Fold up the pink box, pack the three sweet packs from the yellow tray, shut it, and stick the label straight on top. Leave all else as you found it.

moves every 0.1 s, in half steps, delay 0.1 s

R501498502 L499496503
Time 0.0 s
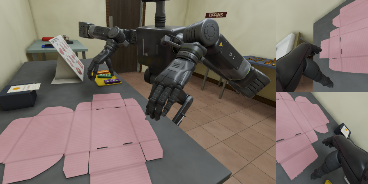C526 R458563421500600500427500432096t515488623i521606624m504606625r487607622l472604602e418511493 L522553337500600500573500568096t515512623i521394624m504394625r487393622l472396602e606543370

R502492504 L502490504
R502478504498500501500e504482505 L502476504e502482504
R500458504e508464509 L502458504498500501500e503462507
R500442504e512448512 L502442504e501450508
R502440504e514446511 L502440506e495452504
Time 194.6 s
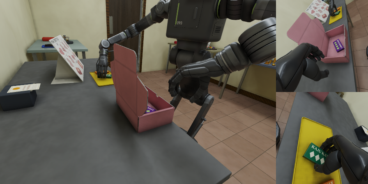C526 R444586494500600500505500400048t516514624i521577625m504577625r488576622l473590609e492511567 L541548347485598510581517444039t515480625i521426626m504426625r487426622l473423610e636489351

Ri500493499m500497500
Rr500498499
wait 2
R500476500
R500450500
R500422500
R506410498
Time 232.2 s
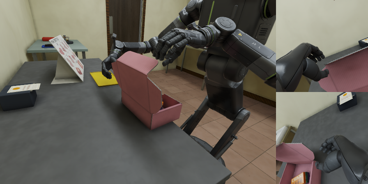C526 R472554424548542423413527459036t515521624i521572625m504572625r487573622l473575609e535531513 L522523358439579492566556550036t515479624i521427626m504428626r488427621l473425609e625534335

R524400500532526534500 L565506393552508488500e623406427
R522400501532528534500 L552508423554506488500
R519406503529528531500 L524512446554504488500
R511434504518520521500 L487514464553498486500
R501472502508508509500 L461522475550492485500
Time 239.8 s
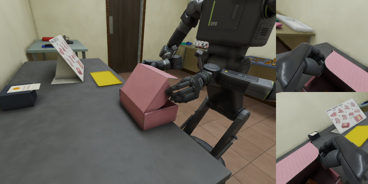C526 R507558417444538427417476551002t515537624i522557626m504551625r487558621l473549609e559545516 L533557366408539496506525597001t516462624i522442626m504449625r488438621l473449610e642544348

R494536485498496510500 L486540502495506509500
hold
hold
hold
Rt500506498i499493498m500499499 L498508505t499492497m501501499
Rt500501500i500499500m500499500 L499506503
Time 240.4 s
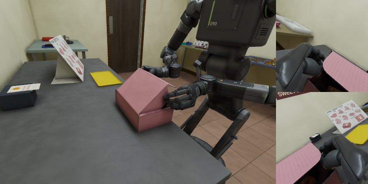C526 R506561416441534426419472552002t515537624i522558626m504551625r487558621l473549609e560546515 L532561365406533496505528596002t515462624i522442626m504448625r488438621l473449610e641545348

Rt500499500i500501500m500501500r500501500l500501500 Lt499493497r500499500
R505504496t499499500i500501500m500502500r500502500l500502500 Lm500501500
R518504505t499498499i500501499m500503500r500503500l500503500 Li498512496
R530502520504496498500t499497500i500501499m500504500r500504500l500504500e505492526 Lt500492498
R529500537507494497500t500492500i500505498m500512500r500509501l500512500
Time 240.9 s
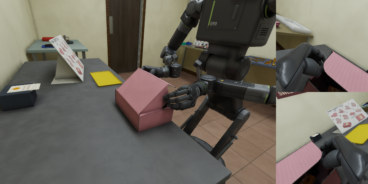C526 R508562417443535426418473551008t515535624i522563627m504553625r487560621l473551609e561545517 L532561365406534496506527596002t515464624i521444625m504449624r488437621l473449610e642545348

R515494550515490495500t500488500i499510498m500516500r500514501l499518500
R497488554524484494500t500484500i499515498m500517500r500515501l498520500
R482480549530480494500t500484500i499513500m500516500r500515500l499514501 Lt500491497i500511496m500501499l500501500
R477476536534478492500t499490499m500510500r500509500l501512500
R474470525536478493500i500502501r500503500l501508499e443434544 Lt498488496i499507497
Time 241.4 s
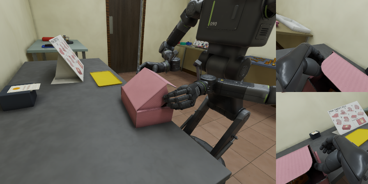C526 R510559428453549427412469536051t516512625i521579625m504577625r487581622l472575610e555534533 L532561366406534497507527596001t516465625i521448625m504450624r488437621l473450610e641545348

R472464506536476493500t499501500r500498500 Lt498489497i499508497
R467458495536478493500t500503500
R461454484535478491500t500504500 Lt498490497
R457450482535480491500
R458448479535480491500
